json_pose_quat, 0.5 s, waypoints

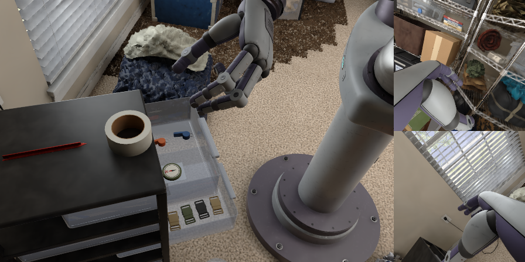R 535 27 841, 39 85 -35, 88 -45 -12, 106, tips 16 -12 136, 28 115 137, 5 116 138, -18 116 134. L 346 506 950, 57 63 -53, 72 -69 -5, 69, tips 17 -9 137, 26 -94 138, 6 -93 138, -11 -31 88. Camera 206 824 1244, 25 -61 -75, -91 -42 5
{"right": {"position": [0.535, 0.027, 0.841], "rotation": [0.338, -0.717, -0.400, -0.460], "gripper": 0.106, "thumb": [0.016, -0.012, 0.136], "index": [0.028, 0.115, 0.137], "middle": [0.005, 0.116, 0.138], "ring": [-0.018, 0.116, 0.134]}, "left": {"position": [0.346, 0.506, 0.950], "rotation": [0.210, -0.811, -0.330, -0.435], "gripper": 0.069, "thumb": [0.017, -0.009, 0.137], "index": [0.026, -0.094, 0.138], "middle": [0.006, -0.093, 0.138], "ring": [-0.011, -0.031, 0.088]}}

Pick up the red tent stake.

{"right": {"position": [0.553, -0.035, 0.817], "rotation": [0.317, -0.753, -0.347, -0.462]}, "left": {"position": [0.438, 0.488, 0.877], "rotation": [0.190, -0.854, -0.304, -0.376], "gripper": 0.041, "thumb": [0.017, -0.021, 0.137], "index": [0.025, -0.079, 0.138], "middle": [0.005, -0.079, 0.138], "ring": [-0.011, -0.031, 0.089]}}
